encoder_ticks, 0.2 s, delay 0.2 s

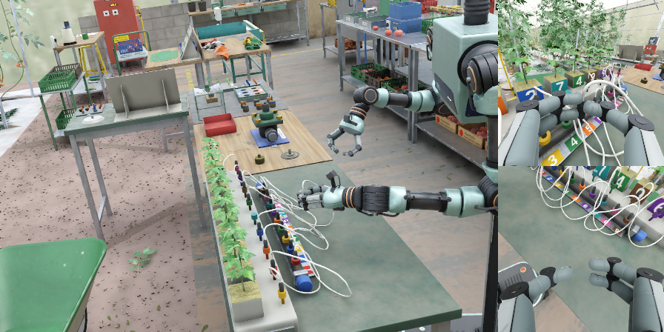R joints -16 34 128 53 -68 46, 431 -203 141, 46 49 -74, 85 -49 20, 20, tips 0 -19 130, 12 18 130, -12 18 131. L joints -11 3 108 65 -30 28, 559 148 164, 88 -45 -14, -46 -89 0, 2, tips 0 11 129, 12 -6 131, -12 -10 131. Torso joints 813. Base. Camera 477 1458 843, 16 -90 -40, -99 -12 -12
1870,2436,3505,2650,1279,2567,20,0,-19,130,12,18,130,-12,18,131,1917,2083,3274,2784,1709,2367,2,0,11,129,12,-6,131,-12,-10,131,813,0,0,2048

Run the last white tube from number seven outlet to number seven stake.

1870,2437,3503,2650,1280,2567,20,0,-19,130,12,18,130,-12,18,131,1919,2080,3274,2782,1707,2367,0,0,-5,118,12,10,122,-12,5,122,813,0,1,2048
